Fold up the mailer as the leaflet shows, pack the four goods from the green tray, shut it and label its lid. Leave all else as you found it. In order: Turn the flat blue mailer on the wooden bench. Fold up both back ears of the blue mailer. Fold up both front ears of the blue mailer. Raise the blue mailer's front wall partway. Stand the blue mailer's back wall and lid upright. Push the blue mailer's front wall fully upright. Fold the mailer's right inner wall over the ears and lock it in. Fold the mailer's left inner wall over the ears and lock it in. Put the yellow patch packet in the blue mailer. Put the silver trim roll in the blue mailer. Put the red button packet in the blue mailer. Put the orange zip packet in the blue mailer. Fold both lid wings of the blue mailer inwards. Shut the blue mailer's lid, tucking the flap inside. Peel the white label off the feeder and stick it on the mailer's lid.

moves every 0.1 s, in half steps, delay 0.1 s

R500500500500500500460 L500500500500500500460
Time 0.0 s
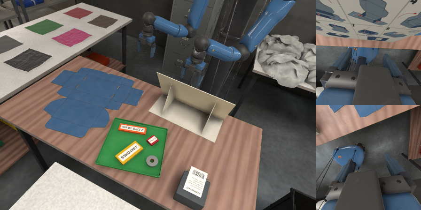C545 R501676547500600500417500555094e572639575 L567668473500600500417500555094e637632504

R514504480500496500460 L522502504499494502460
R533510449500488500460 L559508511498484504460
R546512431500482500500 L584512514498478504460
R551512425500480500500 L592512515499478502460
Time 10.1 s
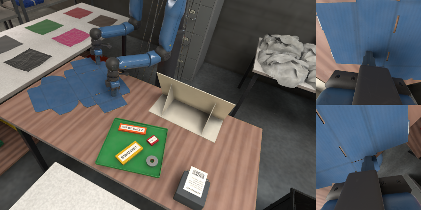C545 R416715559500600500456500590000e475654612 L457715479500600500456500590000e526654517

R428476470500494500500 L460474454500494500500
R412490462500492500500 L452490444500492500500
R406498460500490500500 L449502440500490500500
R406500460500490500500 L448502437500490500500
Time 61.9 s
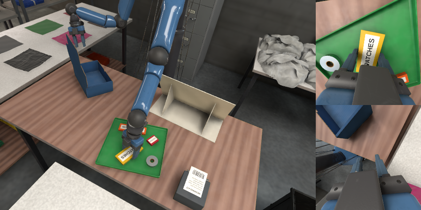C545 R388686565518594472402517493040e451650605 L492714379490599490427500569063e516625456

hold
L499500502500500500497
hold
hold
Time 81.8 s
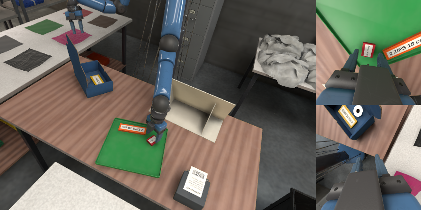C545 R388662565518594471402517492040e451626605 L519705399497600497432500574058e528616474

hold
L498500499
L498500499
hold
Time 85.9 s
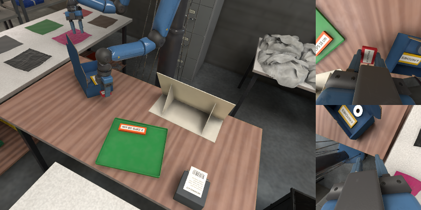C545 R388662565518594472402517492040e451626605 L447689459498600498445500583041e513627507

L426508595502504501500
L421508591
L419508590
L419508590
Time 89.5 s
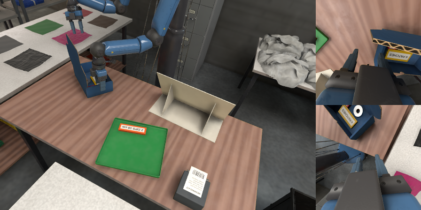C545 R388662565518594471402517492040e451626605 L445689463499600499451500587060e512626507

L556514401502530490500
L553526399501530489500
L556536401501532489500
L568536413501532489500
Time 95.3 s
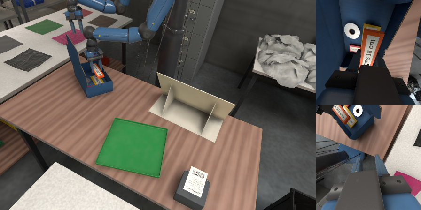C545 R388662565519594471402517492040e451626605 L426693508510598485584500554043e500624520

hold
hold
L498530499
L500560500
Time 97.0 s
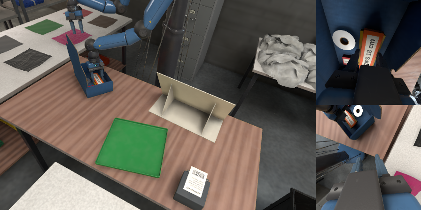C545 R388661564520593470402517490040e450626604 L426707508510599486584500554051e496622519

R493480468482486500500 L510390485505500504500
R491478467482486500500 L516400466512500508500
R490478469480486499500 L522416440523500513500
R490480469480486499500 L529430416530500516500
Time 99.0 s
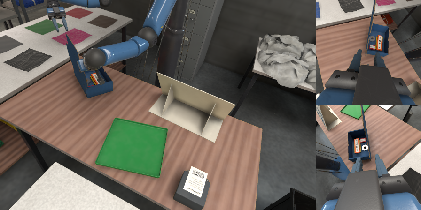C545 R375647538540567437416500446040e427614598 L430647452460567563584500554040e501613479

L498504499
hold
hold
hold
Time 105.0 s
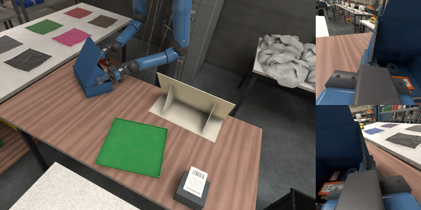C545 R401687528419517443442497581006e484648627 L432687479415517451451503587006e554647526

hold
R500502500500500500522
hold
hold
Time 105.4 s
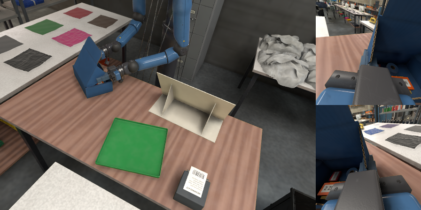C545 R401687529419517444442497582006e484648627 L432687479415517451451503587006e554647526

hold
hold
hold
R517494515
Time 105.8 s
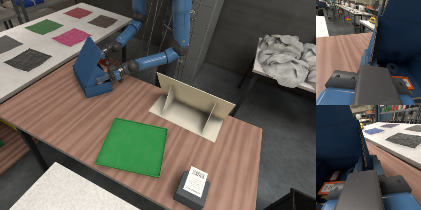C545 R401688528419517443442497581028e484648627 L432687479415518451451503587006e554647526

R553486538
R576480550504498500500
R578472546508494502500
R563462530518490504500
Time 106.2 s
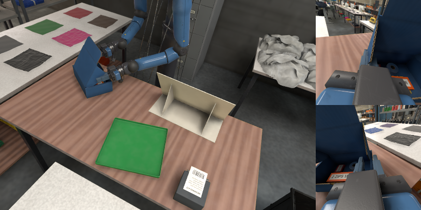C545 R415683538421519442440494580028e486644642 L432687479415518451451503587006e554647526

R548450507531484508500
R537442491541478511500
R533440487544476510500
R530440488546478511500
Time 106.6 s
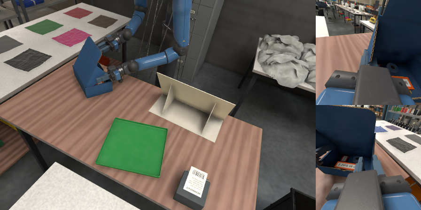C545 R424672538428531438431469566028e485641651 L432687479415517451451503587006e554647526

R528440482548476512500
R523438475548474510500
R515436469548474510500
R508438464550474511500
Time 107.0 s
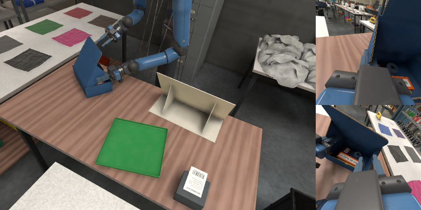C545 R429658533436548440425445536028e482643646 L432687479415517451451503587006e554647526

R499440460550474511500
R488442459550474511524
R474448461550476511500
R460454463548476510500
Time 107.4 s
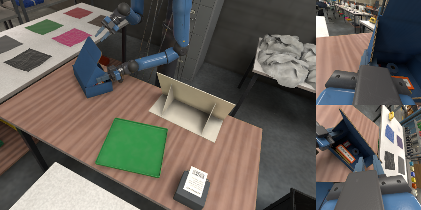C545 R427645524442564449427432498028e478649620 L432687479415517451451503587006e554647526

R450460465548474510500
R447470468546476511500
R450504470537482506500
R462536477526490501500
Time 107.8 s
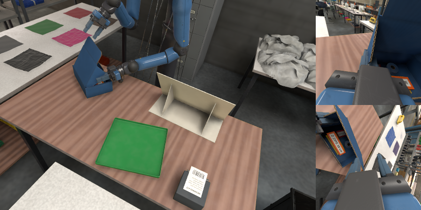C545 R416640517445575462434434464052e470648596 L432687479415517451451503587006e554647526

R496550500513496500500
R524552518506498496500
R527562517506500492500
R514574509510500485500
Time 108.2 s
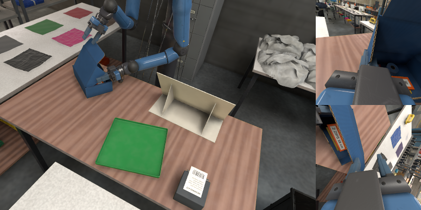C545 R418651518449579467433439457052e471649600 L432687480415517451450503587006e554647526

R493578497513500477500 L498500499501500498500
R477574487517500473493
R475560483519500469500
R480544486520502467481 L500500500
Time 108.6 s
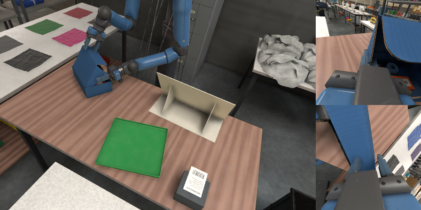C545 R415666517466592478423460450052e467647594 L432687479415517450450503587006e554647526

R485534490521502466500
R488526492519500469500
R496520498511500481500
R499516502503502493497
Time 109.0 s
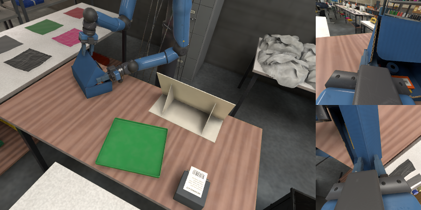C545 R413670515486598490418483446034e459643584 L432688479415517450450504586006e554647526

hold
hold
hold
hold
L499498502501502498520
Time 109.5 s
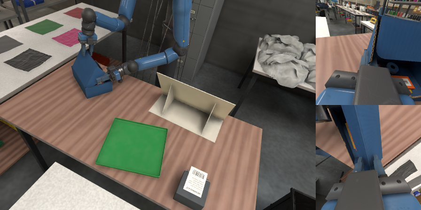C545 R413670515486599490417483446032e459643584 L432688479415517450450504586006e554647526

hold
hold
hold
hold
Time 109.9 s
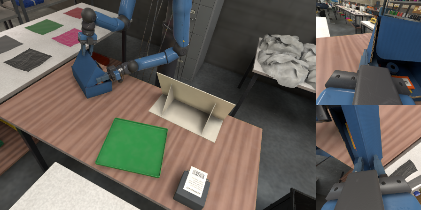C545 R413670515486599491417483446032e459643584 L432687479415517450450504586022e554647526

hold
L509500504
L539494521
L570486535503502499500
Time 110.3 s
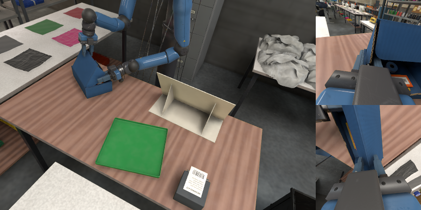C545 R413671515486599491417483446032e459644584 L436687482415518450450504587026e558646526

L583478535504502495500
L576476521505500494500
L549482504504500491500
L525488490504500491500
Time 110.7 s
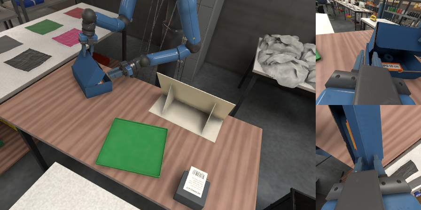C545 R413671515486599491417483446032e459644584 L452682487416524452451503587026e574639529

L514492485504500491500
L513492486506500492500
L516490485506500492500
L516490485504500491500
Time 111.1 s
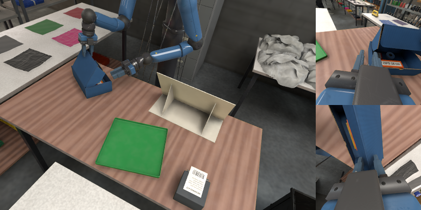C545 R413671515486599491417484446032e459644584 L455680483417531453451502587026e576637535

L516490485504498491500
R500506500499502502500 L514490485504498491474
R508516506494502513500 L503480484511498481500
R519526511486502524500 L489470486520500467500
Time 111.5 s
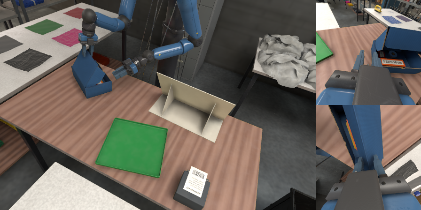C545 R414672516483598489418480447032e461645586 L458677480422541453450502586019e575637541

R524536516478500532500 L479470499525500461500
R525542517477500535500 L477480507526500459500
R524546516475502539500 L473492514525498457500
R522546515475502539500 L469504523525498457500
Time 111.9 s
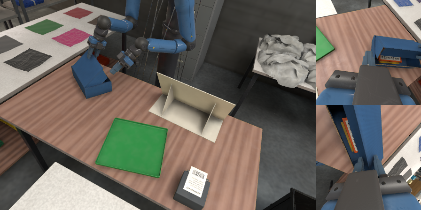C545 R419680519458587474427450453032e473649605 L453672481439570464450501587000e561644533

R518546513476500537500 L468510529525498457500
R515544511477500535500 L468512529525498457500
R512542508478500532500 L467512531527496457500
R508538506480500528500 L467512531526496459500
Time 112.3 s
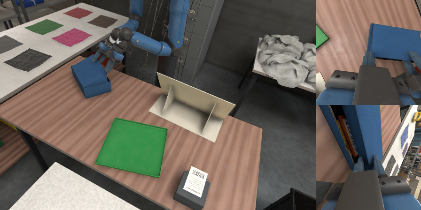C545 R422689521437567461443426464032e478649622 L446674487465591479448500586000e537650522

R507524503487498518500 L460530538523498460500
L452552546523498462500
L463558536521498466500
R502500501500500500505 L484550515518498471500
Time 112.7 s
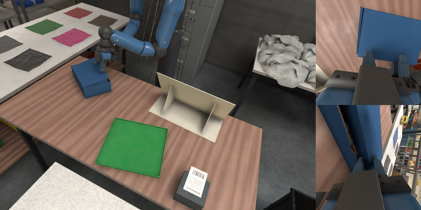C545 R423692521432559456450420468032e478649625 L437684496493600495447500585000e515648517

R512490508 L496530503512500484500
R527478517 L502510501504500495500
R544462528
R554452535500502500463
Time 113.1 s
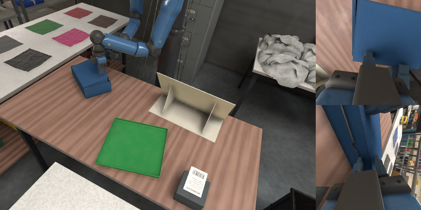C545 R428687525432559457450420468037e478648630 L436688496500600501447500585000e511647515

R536464537495512491500 L502506501
R507482537492526480500 L500514500
R490490535490534475500 L500518500
R488492534490536475500 L500518500
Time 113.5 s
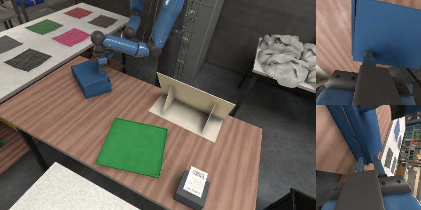C545 R432682533433565464436425481017e477647634 L437690496500600501447500585000e512647515

R489492532489536477500 L502518501
R486490533489536477500 L502518501
R485486531490534475500 L504518502
R484484528490534475500 L502518501
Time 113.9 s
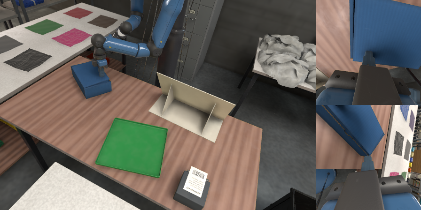C545 R429680540438575476422438506000e479647632 L437694496500600501447500585000e513648516

R481484526490536475500 L502518501
R479482525490536475500 L502516501
R478480523489534477500 L502512501
R478480523489534477500 L502504501
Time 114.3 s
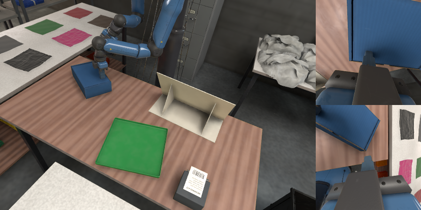C545 R424676546448584484417455533000e481648627 L437697497500600500447500585000e514648516

R477480525490536475500 L502480501504496506500
R478478523490536475500 L501452498510490516524
R478478523489534477500 L498438490512486521500
R480480524489534477500 L497438483512486521500
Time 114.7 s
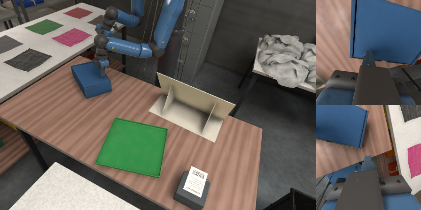C545 R420671551462592489422474558000e480649620 L437688496490599506442489581005e517648516

R480480524490536475500 L497442474512486521500
R478480523490536475500 L495448464512486521500
R476478522487534481500 L493450459511486523500
R478480523485532484500 L491450458511486523500
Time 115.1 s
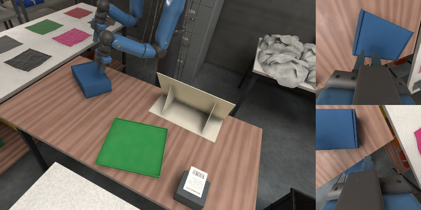C545 R415667556475596489438493578000e477650613 L436676489472595513437472572024e520649514

R486486515489522490500 L495466473508492515500
R495494506 L498486490
hold
hold
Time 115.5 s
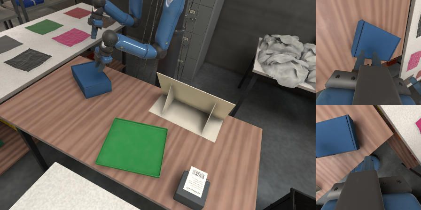C545 R413665558478597486446500584000e476650612 L435672485465592515437465569024e520649513

hold
hold
L499480473504486515500
L500462445507472528500
L501454432509468533500
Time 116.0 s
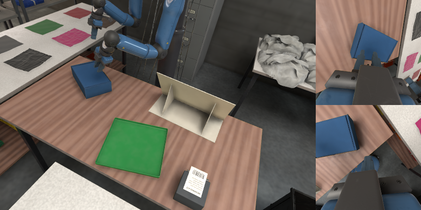C545 R413665558478597486446500584000e476650612 L435668479454588513434457561024e522649513

L501454434508468535500
L500454436508468535500
L498454435508468535500
L498454435506468534500
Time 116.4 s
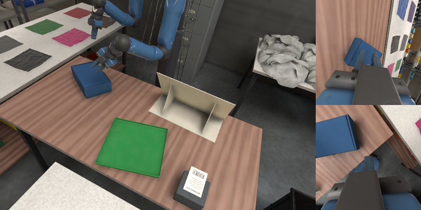C545 R413665558478597486446500584000e476650612 L435657464431572504436436542024e526649514

L500456436506470534500
L500456436508470535500
L498454435508468535500
L498454435508468535500
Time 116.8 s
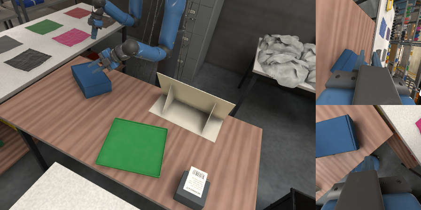C545 R413665558478597486446500584000e476650612 L435647450415552489447418524024e528650515

L500456436508468535500
L500456436508468535500
L500454436506468534500
L500454436506468534500
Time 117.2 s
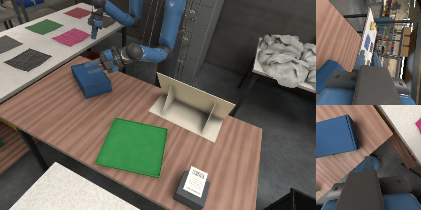C545 R413665558478597486446500584000e476650612 L435638436409530470467406508024e529650515

L500454436508468535500
L500454436508468535500
L500458440507470532500
L499472464504482520500
